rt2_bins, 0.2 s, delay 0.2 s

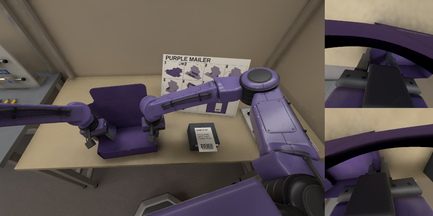R 435 -70 37, 0 0 -100, -13 -99 0, 13. L 468 149 52, -1 -17 -99, -12 -98 17, 47. Base. Head -16 52. Camera 122 -21 643, 59 -17 -79, -27 -96 0

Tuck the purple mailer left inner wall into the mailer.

0 128 128 128 128 128 128 246 129 130 122 136 127 128 164 128 128 128 128 128
